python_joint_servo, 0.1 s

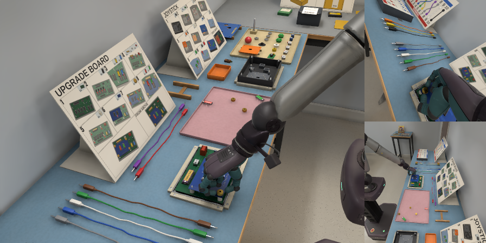R joints -30 17 1 119 8 8 -10, 445 253 29, 0 -1 -100, 84 55 -1, 11, tips 18 28 106, 18 65 108, 6 43 74, -10 40 66, -21 39 59. Torso joints 596. Base. Camera 276 859 693, 33 -75 -57, -92 -39 -3
arm.servo_j([-0.522, 0.293, 0.019, 2.069, 0.131, 0.142, -0.168])
arm.gripper.move(0.011)
arm.move_thumb(0.018, 0.028, 0.106)
arm.move_index(0.018, 0.065, 0.108)
arm.move_middle(0.006, 0.043, 0.074)
arm.move_ring(-0.010, 0.040, 0.066)
arm.move_little(-0.021, 0.039, 0.059)
torso.move(0.596)
base.move(0.000, 0.000, 0.000)

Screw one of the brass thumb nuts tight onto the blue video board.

arm.servo_j([-0.100, 0.337, 0.431, 2.039, 0.285, 0.192, -0.594])
arm.move_index(0.017, 0.066, 0.108)
